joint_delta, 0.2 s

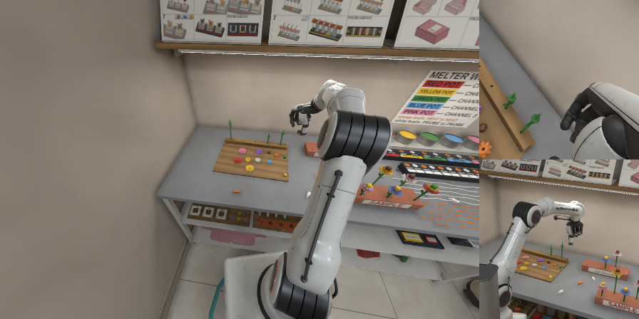R joints 28 29 76 12 53 -61, 733 -256 169, 0 -2 -100, 99 10 -1, 29, tips 23 31 156, 23 102 158, 9 62 105, -14 57 94, -30 55 84. Torso joints 419. Base. Camera 23 146 689, 70 -8 -71, -12 -99 0

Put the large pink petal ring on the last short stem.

R468498521539509432500t500500500i500500500m500500500r500500499l501500500 B500500500
